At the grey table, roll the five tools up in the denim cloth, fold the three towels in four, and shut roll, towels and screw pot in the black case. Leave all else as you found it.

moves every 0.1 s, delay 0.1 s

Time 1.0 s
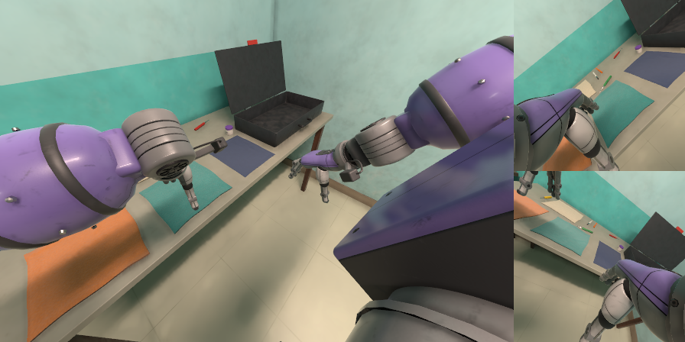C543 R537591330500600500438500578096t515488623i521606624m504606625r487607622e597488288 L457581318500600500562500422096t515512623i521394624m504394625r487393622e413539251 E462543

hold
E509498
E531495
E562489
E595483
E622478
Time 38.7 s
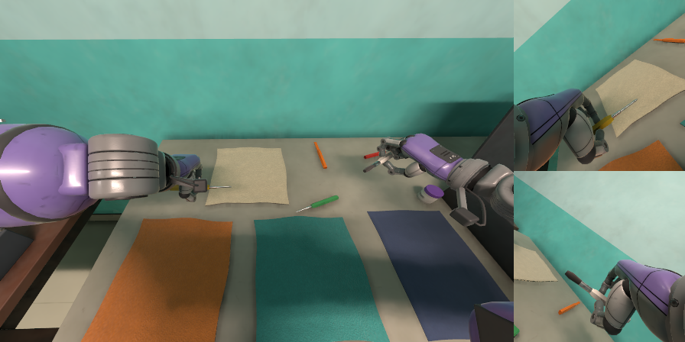C549 R582580329480577561461437567004t518533606i518560607m506545564r490542558e627540217 L464588309497600500501500400004t518467607i519441608m506455564r490457557e391539269 E500549

R485497511511507507500
R484499507511507507500
R483499505510506506500
R482499503506506504500
R481499501501506503500
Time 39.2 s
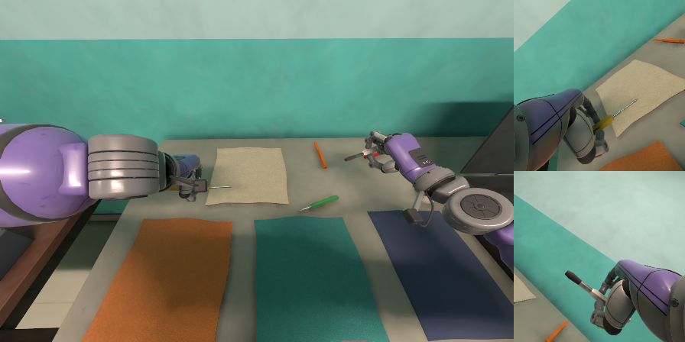C549 R574578335481562576477422557004t518533606i518560607m506545564r490542558e625550221 L464588309497600500501500400004t518467607i519441608m506455564r490457557e391539270 E500549

R482500501495505500500
R482499501490505498500
R482499500487505498500
R481500499486504498500
R480501498486504497500
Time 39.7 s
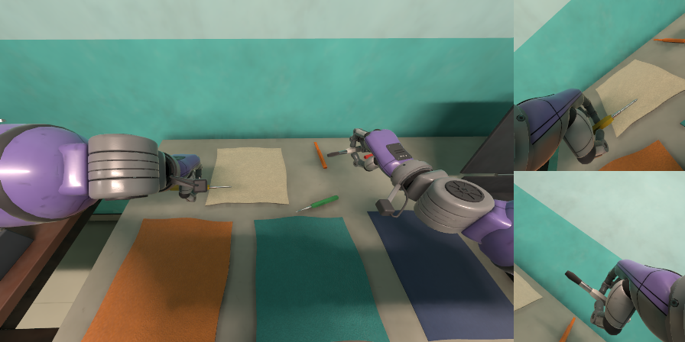C549 R564578335489572568483431570004t518533606i518560607m506545564r490542558e625548230 L464588309497600500501500400004t518467607i519441608m506455564r490457557e391539269 E500549

R479501498486504497500
R478501497486504498500
R477501496486504498500
R477502496487504497500
R477502495487504497500
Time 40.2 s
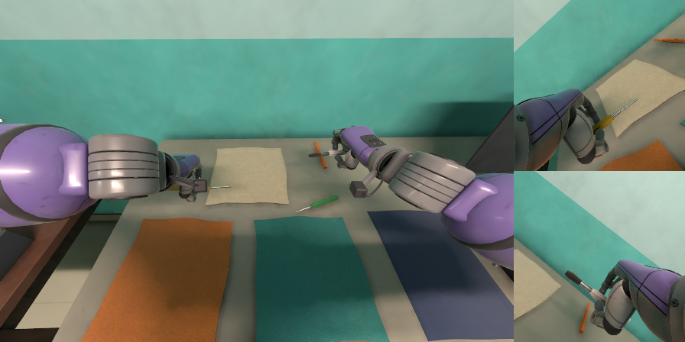C549 R553579333497588548486452587004t518533606i518560607m506545564r490542558e620557243 L464588309497600500501500400004t518467607i519441608m506455564r490457557e391539269 E500549

R476503493486504498500
R476503492486505498500
R477504491487505497500
R475505489487505497500e470509535
R475506488487504497500
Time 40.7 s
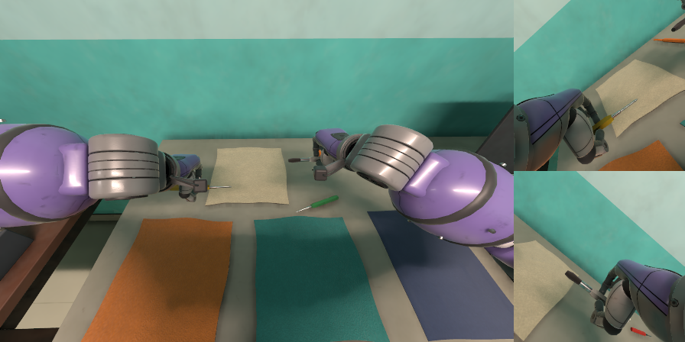C549 R540582327505597525492476597004t518533606i518560607m506545564r490542558e606567261 L464588309497600500501500400004t518467607i519441608m506455564r490457557e391539269 E500549

R475505487487504497500
R473506484486505498500
R475507483487504498500e469502524
R485505489492503498500e483497515
R495501496497501499500e494498506
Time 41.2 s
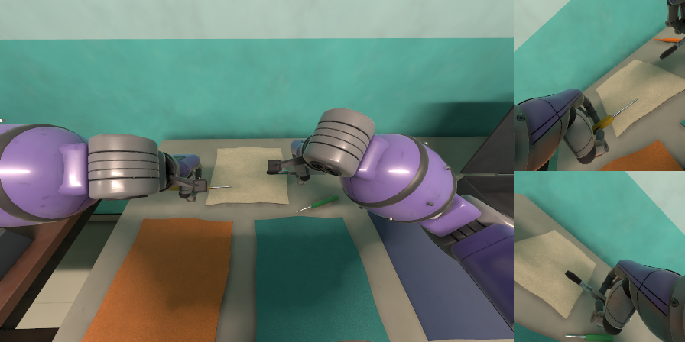C549 R527585318510600501499499600004t518533606i518560607m506545564r490542558e590570276 L464588309497600500501500400004t518467607i519441608m506455564r490457557e391539269 E500549

R500500500
hold
hold
hold
Re504492502
Re511480506
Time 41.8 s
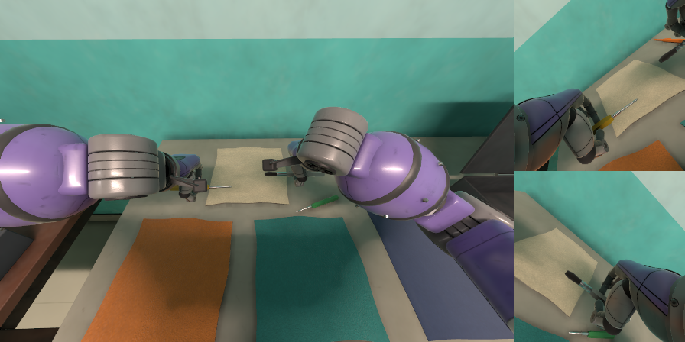C549 R526585318510599500499500600004t518533606i518560607m506545564r490542558e588570278 L464588309497600500501500400004t518467607i519441608m506455564r490457557e391539269 E500549

Re514471508
Re514468508
Re512467507
Re510466507
Re508466506
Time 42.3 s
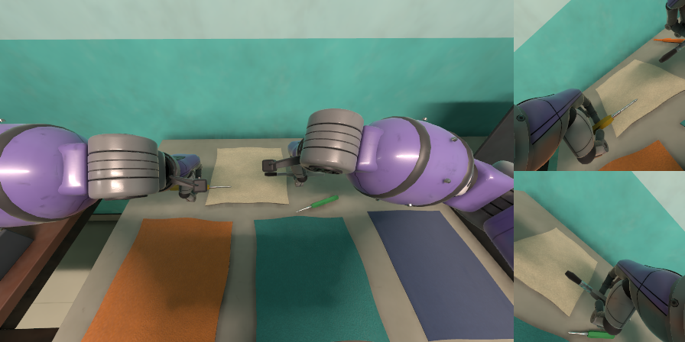C549 R526585318511599500499500600004t518533606i518560607m506545564r490542558e594555281 L464588309497600500501500400004t518467607i519441608m506455564r490457557e391539269 E500549

Rt501502499i501496498e506466505
Re504467504
hold
hold
Re499496501
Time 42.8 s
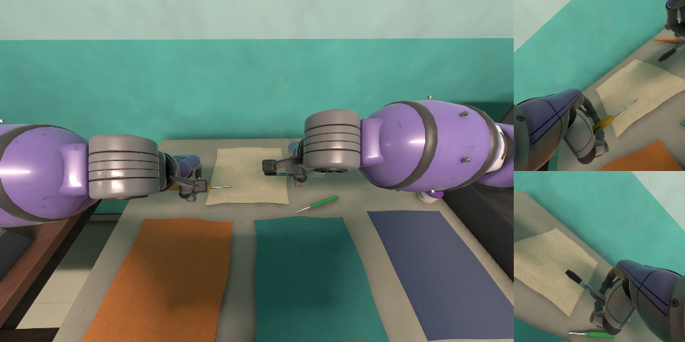C549 R526586318510599500499500600004t519533606i519559607m506545564r490542558e597540284 L464588309497600500501500400004t518467607i519441608m506455564r490457557e391539269 E500549

hold
hold
hold
B499498500
B498495500
B496492500
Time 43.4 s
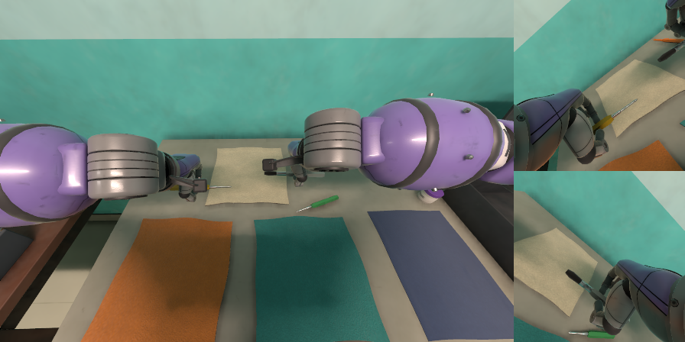C549 R526585318510599500499500600004t519533606i519559607m506545564r490542558e597538284 L464588309497600500501500400004t518467607i519441608m506455564r490457557e391538269 E500549

R501500500 B494488500
B493485500
B492482500
B490479500
B489476500
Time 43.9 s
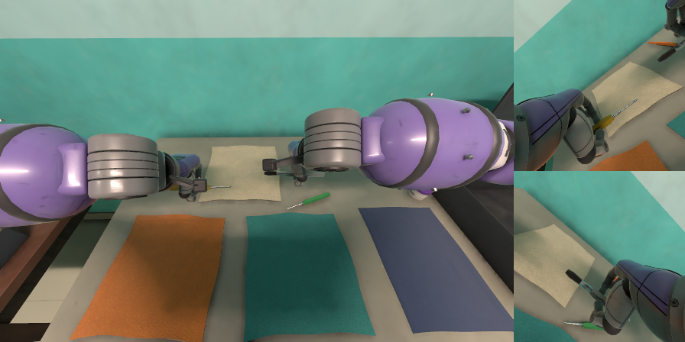C549 R526585318510599500499500600004t519533606i519559607m506545564r490542558e597538284 L464588309497600500501500400004t518467607i519441608m506455564r490457557e391538269 E500549

B488473500
B487471500
B486469500
B485467501
B484466501
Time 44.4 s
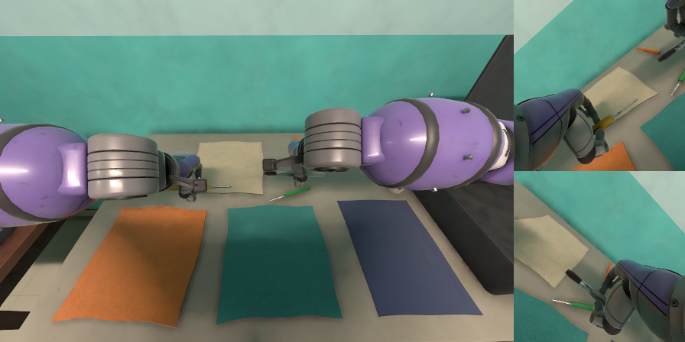C549 R526585318510599500499500600004t519533606i519559607m506545564r490542558e597538284 L464588309497600500501500400004t518467607i519441608m506455564r490457557e391538269 E500549

B483464500
B482463500
B482462500
B483462500
B482461500
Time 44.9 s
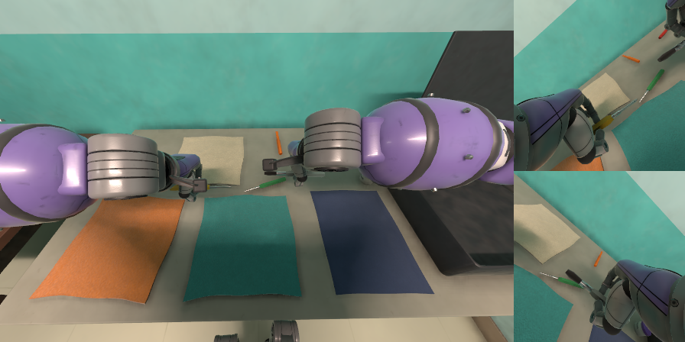C549 R526585318510599500499500600004t519533606i519559607m506545564r490542558e597538284 L464588309497600500501500400004t518467607i519441608m506455564r490457557e391538269 E500549

B482461500
B482460500
B482461500
B482462500
B483463500
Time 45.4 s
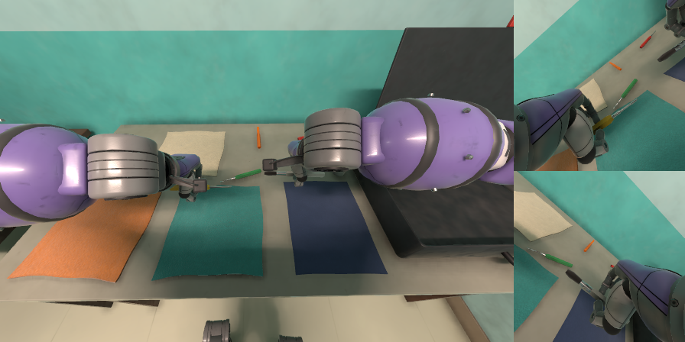C549 R526585318510599500499500600004t519533606i519559607m506545564r490542558e597538284 L464588309497600500501500400004t518467607i519441608m506455564r490457557e391538269 E500549

B484465501
B485467501
B485468500
B486470500
B487472500
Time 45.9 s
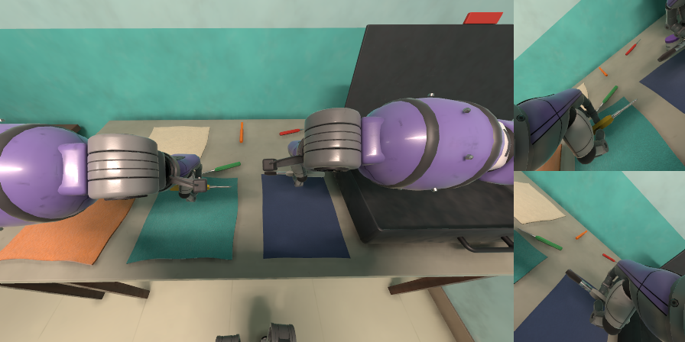C549 R526585318510599500499500600004t519533606i519559607m506545564r490542558e597538284 L464588309497600500501500400004t518467607i519441608m506455564r490457557e391538269 E500549

B489475500
B490478500
B491481500
B492484500
B494486500
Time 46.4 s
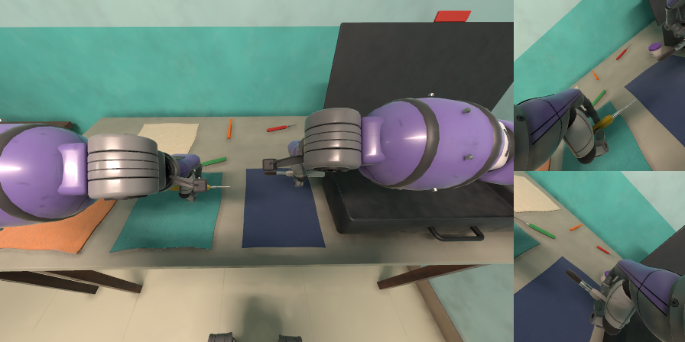C549 R526585318510599500499500600004t519533606i519559607m506545564r490542558e597538284 L464588309497600500501500400004t518467607i519441608m506455564r490457557e391538269 E500549

B495490500
B497493500
hold
hold
hold
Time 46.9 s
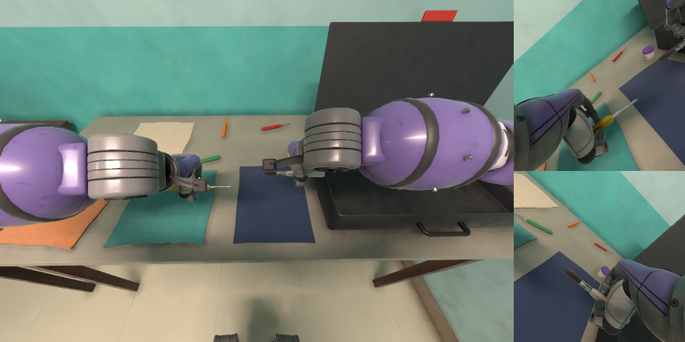C549 R526585318510599500499500600004t519533606i519559607m506545564r490542558e597538284 L464588309497600500501500400004t518467607i519441608m506455564r490457557e391539270 E500549

hold
hold
Lt499497498
hold
hold
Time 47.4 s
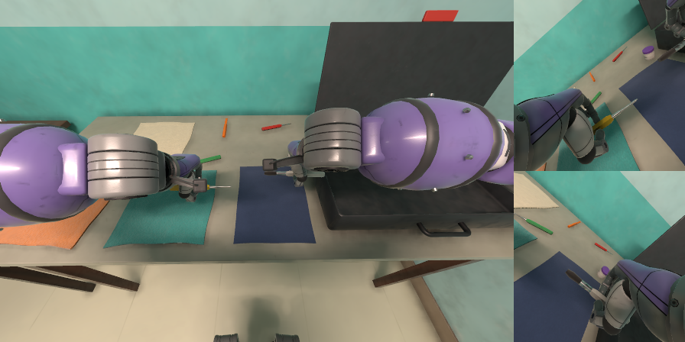C549 R526585318510599500499500600004t519533606i519559607m506545564r490542558e597538284 L464588309497600500501500400004t518467606i519441608m506455564r490457557e391538269 E500549

R491518504
R482536507
R479541508
R481538507t499503498i500497499e481518508
R484534506
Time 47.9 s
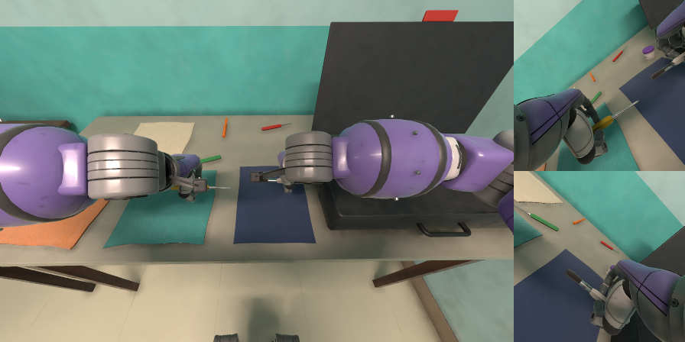C549 R520597321510599500499500600004t519533606i519559607m506545564r490542558e591546287 L464588309497600500501500400004t517467606i519441608m506455564r490457557e391538269 E500549

R487530505
R491524503
R495521502t500503499i501496499
R498516501
R500513500
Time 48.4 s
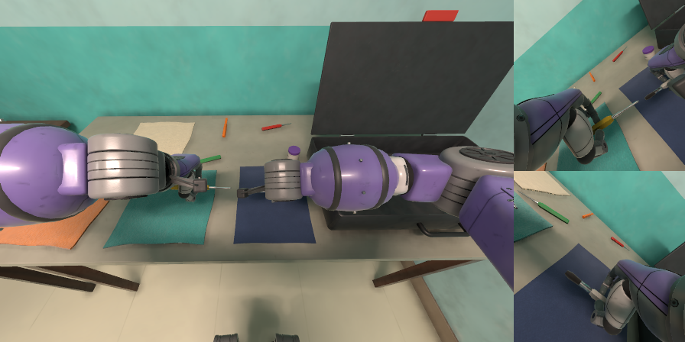C549 R514612323510599500499500600003t518533606i518559607m506545564r490542558e584554288 L464588309497600500501500400004t517467606i519441608m506455564r490457557e391538269 E500549

R500512499
R500510500
R500507500
R500505500
hold
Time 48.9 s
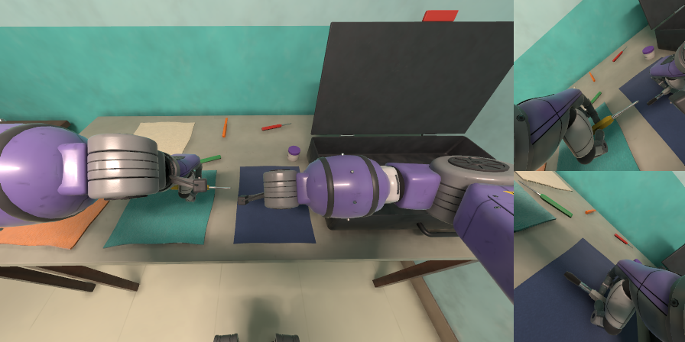C549 R514618323510599500499500600003t518533606i519559608m506545564r490542558e584557287 L464588309497600500501500400004t517467606i519441608m506455564r490457557e391538269 E500549

hold
hold
Rt500502499i500498499
Rt501500500i500499500
Rt500499500i500501500
Rt500498500i500502500
